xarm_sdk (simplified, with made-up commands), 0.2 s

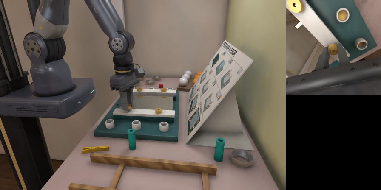R 370 -36 78, 1 0 -100, -37 -93 0, 23. Base. Camera 558 -658 375, -19 91 -37, 98 18 -5
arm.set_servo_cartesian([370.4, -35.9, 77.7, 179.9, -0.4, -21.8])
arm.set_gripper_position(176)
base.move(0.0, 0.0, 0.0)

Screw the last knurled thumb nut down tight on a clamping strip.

arm.set_servo_cartesian([370.6, -35.9, 69.7, 179.9, -0.4, -21.8])
arm.set_gripper_position(0)
